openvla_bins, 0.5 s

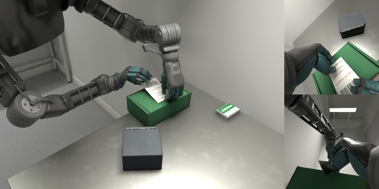R 23 -60 945, 95 27 -13, 6 -61 -79, 24, tips 15 27 124, 21 66 125, 4 66 125, -12 67 121. L 91 -1 899, -15 63 76, -42 -73 53, 14, tips 15 -33 124, 21 -61 126, 4 -62 126, -12 -61 122. Camera 630, 0 -80 -60

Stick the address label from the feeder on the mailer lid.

128 132 130 128 128 128 37 128 128 128 128 123 128 128 123 128 128 122 128 127 111 122 128 128 128 52 128 128 128 128 133 127 129 134 126 128 128 128
